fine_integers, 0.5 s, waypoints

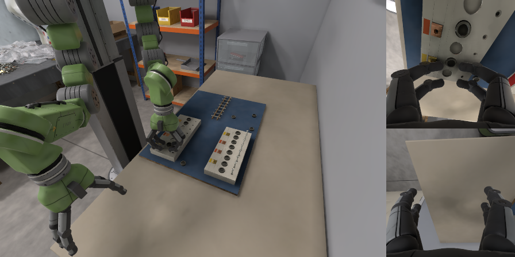R 403 -502 91, 18 0 -98, 0 100 0, 126, tips 18 -74 147, 18 74 147, -18 74 147, -18 -74 147. L 411 -209 37, 4 -16 -99, 96 27 0, 25, tips 18 20 130, 18 -20 131, -18 -19 130, -18 20 131. Base. Camera 708 -557 516, -35 67 -66, 90 44 -3
40323,-50156,9120,35,29646,-54,12610,1842,-7385,14667,1842,7367,14673,-1842,7367,14673,-1842,-7367,14672,41128,-20852,3675,18102,23946,-1577,2459,1842,2038,13033,1842,-2021,13066,-1842,-1941,13017,-1842,1958,13054,0,0,0

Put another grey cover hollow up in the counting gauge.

40315,-50173,9115,-14,29703,-49,12610,1842,-7381,14669,1842,7362,14674,-1842,7362,14675,-1842,-7362,14675,45619,-22525,4861,14918,25880,-1294,2418,1842,1978,13132,1842,-1940,13155,-1842,-1933,13008,-1842,1932,12981,-27,50,1
